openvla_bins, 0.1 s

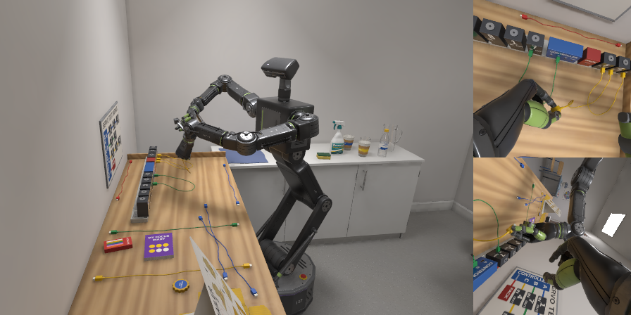R -304 -152 1785, -74 55 -39, 59 25 -77, 13, tips 15 27 125, 15 67 126, 7 44 74, -10 40 66, -21 39 60. L -266 -13 1784, 14 32 94, 64 -75 16, 1, tips 18 -35 125, 16 -56 126, 6 -45 63, -10 -43 56, -22 -42 51. Base. Camera 781, 3 -94 -35

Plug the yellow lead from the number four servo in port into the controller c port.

130 130 131 134 116 131 35 128 128 128 128 128 128 128 128 128 128 128 128 128 128 128 128 128 128 128 128 128 0 128 128 128 128 128 128 128 128 128 128 128 128 128 128 128 128 128 128
